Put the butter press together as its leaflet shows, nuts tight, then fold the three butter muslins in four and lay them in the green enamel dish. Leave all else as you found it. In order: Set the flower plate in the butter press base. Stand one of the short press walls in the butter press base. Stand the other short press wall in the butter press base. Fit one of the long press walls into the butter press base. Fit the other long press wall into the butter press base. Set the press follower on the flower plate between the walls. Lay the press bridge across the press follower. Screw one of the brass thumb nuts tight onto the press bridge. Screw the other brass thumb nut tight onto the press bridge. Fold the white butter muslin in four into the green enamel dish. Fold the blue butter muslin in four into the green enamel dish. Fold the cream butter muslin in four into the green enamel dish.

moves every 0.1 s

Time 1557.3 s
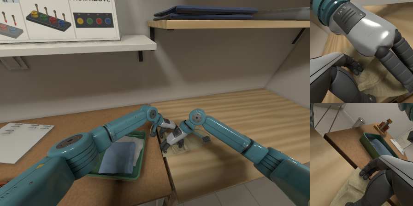C538 R522629320499600500404499472067t516503623i521585625m505585624e597589283 L518629340501600500404501472063t515489625i521412624m505411624e447569283 E488538

R501503500t501533498i500481499m500491500
Rt501534495i500482497m500491499 Li500503501
Rt499495500i500507500m500501500 L500501500i500502500m499502501
R499502500t499480502i500515502m500505501 Li500502500m499502501
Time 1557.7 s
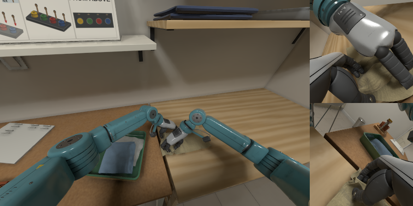C538 R522629320499600500404499472025t516532622i521568624m504576624e597589283 L518629340501600500404501472056t515488624i521417625m504417625e447569283 E488538

Rt499476503i500514502m500507502
R501503500t499481501i500506500
Rt500486500m500501500 L500502501
Li500499500
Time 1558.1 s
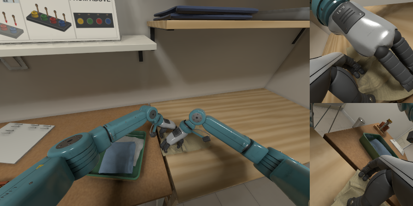C538 R522629320499600500404499472058t515510624i521582625m504582626e597589283 L518629340501600501404501472054t515488624i521419625m504418625e447569283 E488538

Ri500499500
Ri500499500
Rt500498500
R502503501t501499500 L500502500m501500500
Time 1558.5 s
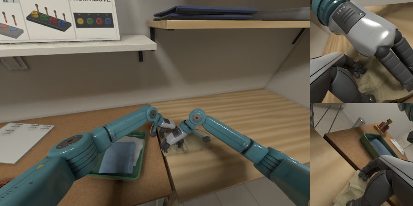C538 R522629320499600500404499472060t515506624i521582625m504581625e597589283 L518629340501600501404501472054t515488624i521418625m504419625e447569283 E488538

R503503501t501500500m499501500 L501502500
Rt501501500 L501502501
R503503500t501502501 L502502501
hold
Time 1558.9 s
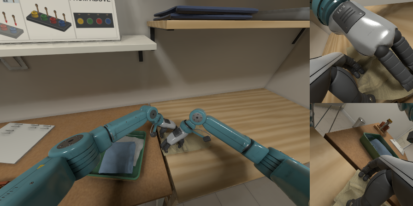C538 R523629320499600500404499472059t515508624i521582625m504582625e597589283 L518629340501600501404501472054t515488624i521418625m505419625e448569283 E488538

R503503500t501502501 L502501500
L502501500m499498501
R503503501t501502500m501500500 L503501500
hold
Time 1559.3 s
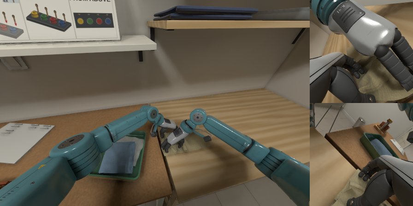C538 R523629320499600500404500472056t515511625i521582625m504582625e598589283 L519629340501600500404501472054t515488624i521418625m504419625e448569283 E488538

L502502500m500497500
R502503500 L502502501
R503503500
R503503500t501500500 L502501500m500498501
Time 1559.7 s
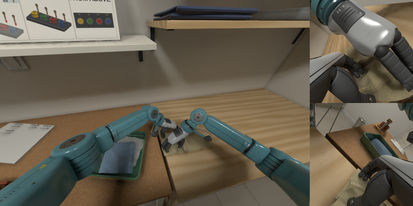C538 R524629320499600500404500472054t515513624i521582625m504582625e598589283 L520629340501600500404501472055t515488624i521418625m504418625e449569283 E488538

R503503500 L502501500
hold
R502503500t502498500 L502502500
Rt502497500
